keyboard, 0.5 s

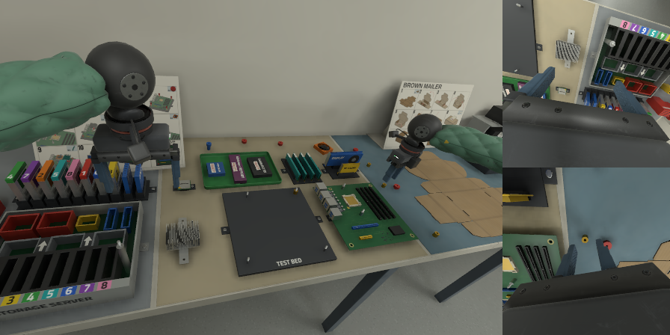R 590 527 665, -1 100 0, 88 1 48, 36. L -163 355 346, 1 100 0, -97 1 -24, 110. Base. Camera 1380, 9 64 77, 99 -14 0

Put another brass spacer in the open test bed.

R> a1 f5 L> w1
